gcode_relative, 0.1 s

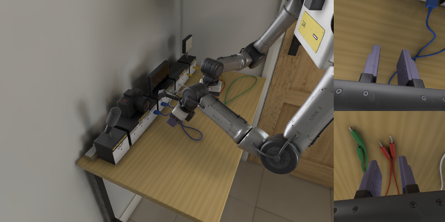R 388 -71 852, 0 0 -100, 100 -8 0, 30. L 524 120 880, 48 -15 -87, -30 -96 0, 30. Base. Camera 413 824 1493, 15 -77 -62, -98 -17 -2

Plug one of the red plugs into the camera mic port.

T1 G91 G1 X2.6 Y7.6 Z-8.1 A0.0 B0.0 C0.0 S16.5
